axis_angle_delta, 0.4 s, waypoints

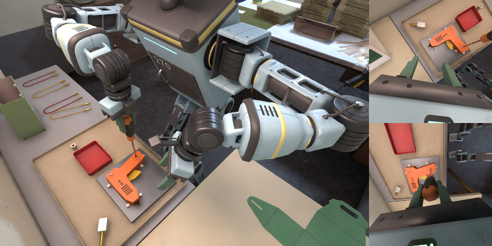R 396 102 224, 0 0 -100, -99 -13 0, 32. L 427 304 202, 35 -35 -87, -71 -71 -1, 60. Base. Camera 606 555 712, -50 -49 -71, -70 71 1

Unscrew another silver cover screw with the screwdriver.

right position: 0.0 0.0 -0.3; rotation: 0.00 0.00 1.00 55.9; gripper: 0.1
left position: 0.0 0.0 0.0
base: 0.0 0.0 0.0
